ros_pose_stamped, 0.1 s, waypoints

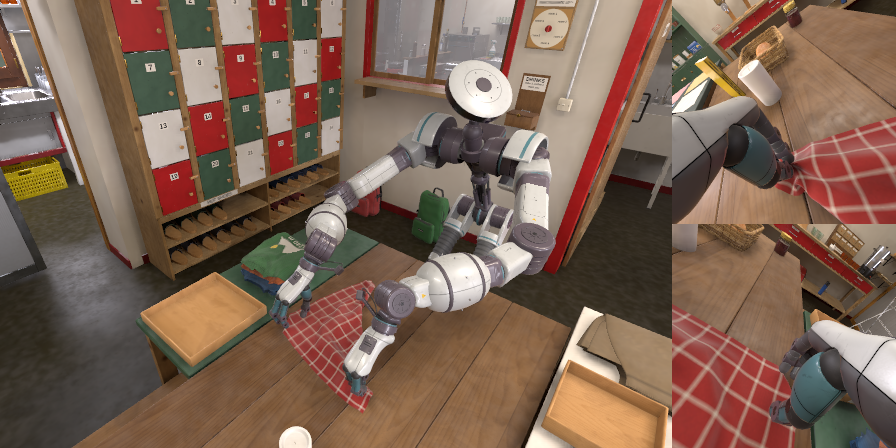R 993 -121 34, 2 0 -100, 98 -18 2, 47, tips 21 24 153, 30 92 154, 5 92 155. L 1051 192 47, 0 0 -100, -99 -12 0, 0, tips 20 -46 154, 29 -62 155, 6 -58 153. Base. Camera 1568 564 902, -64 -57 -51, -67 74 2
right_pose: {position: {x: 0.9932, y: -0.1206, z: 0.0343}, orientation: {x: 0.769, y: 0.639, z: 0.008, w: 0.009}}
right_gripper: {position: 0.0472}
right_thumb: {thumb_x: 0.0211, thumb_y: 0.0244, thumb_z: 0.1531}
right_index: {index_x: 0.0297, index_y: 0.0918, index_z: 0.1543}
right_middle: {middle_x: 0.0055, middle_y: 0.0921, middle_z: 0.1547}
left_pose: {position: {x: 1.0511, y: 0.1918, z: 0.0472}, orientation: {x: 0.748, y: -0.664, z: -0.002, w: 0.001}}
left_gripper: {position: 0.0000}
left_thumb: {thumb_x: 0.0201, thumb_y: -0.0461, thumb_z: 0.1537}
left_index: {index_x: 0.0295, index_y: -0.0624, index_z: 0.1548}
left_middle: {middle_x: 0.0064, middle_y: -0.0576, middle_z: 0.1532}
base: {forward: 0.0000, left: 0.0000, turn_left: 0.000}

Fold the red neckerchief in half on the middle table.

right_pose: {position: {x: 0.9930, y: -0.1202, z: 0.0331}, orientation: {x: 0.769, y: 0.639, z: 0.009, w: 0.009}}
right_gripper: {position: 0.0474}
right_thumb: {thumb_x: 0.0212, thumb_y: 0.0241, thumb_z: 0.1532}
right_index: {index_x: 0.0297, index_y: 0.0919, index_z: 0.1542}
right_middle: {middle_x: 0.0055, middle_y: 0.0922, middle_z: 0.1546}
left_pose: {position: {x: 1.0512, y: 0.1916, z: 0.0475}, orientation: {x: 0.751, y: -0.660, z: -0.003, w: 0.001}}
left_thumb: {thumb_x: 0.0223, thumb_y: -0.0619, thumb_z: 0.1488}
left_index: {index_x: 0.0289, index_y: -0.0518, index_z: 0.1505}
left_middle: {middle_x: 0.0065, middle_y: -0.0559, middle_z: 0.1523}
